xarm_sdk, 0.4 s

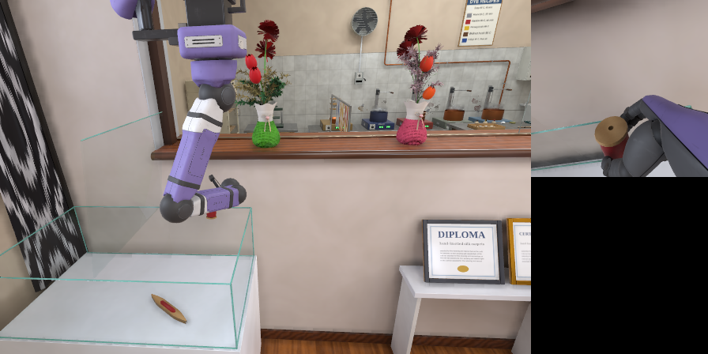R 137 -240 981, 74 -10 -67, -29 -94 -18, 42, tips 16 15 122, 24 72 123, 6 73 123, -8 29 64, -17 31 57. Base. Camera -254 919 1568, 11 -93 -36, -99 -11 -3
arm.set_servo_cartesian([137.0, -239.7, 981.0, -164.7, -45.9, -28.2])
arm.set_gripper_position(385)
arm.move_thumb(15.7, 15.3, 122.1)
arm.move_index(23.8, 72.2, 123.0)
arm.move_middle(5.9, 72.6, 122.9)
arm.move_ring(-7.6, 28.7, 64.2)
arm.move_little(-17.0, 31.3, 56.7)
base.move(0.0, 0.0, 0.0)

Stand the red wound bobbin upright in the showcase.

arm.set_servo_cartesian([212.4, -213.9, 919.7, -167.0, -51.2, -12.3])
arm.set_gripper_position(251)
arm.move_thumb(16.3, 33.7, 118.1)
arm.move_index(21.8, 62.2, 121.0)
arm.move_middle(6.9, 64.6, 119.9)
arm.move_ring(-8.0, 29.1, 63.6)
arm.move_little(-16.4, 30.8, 57.9)
base.move(-0.1, -0.1, 0.0)
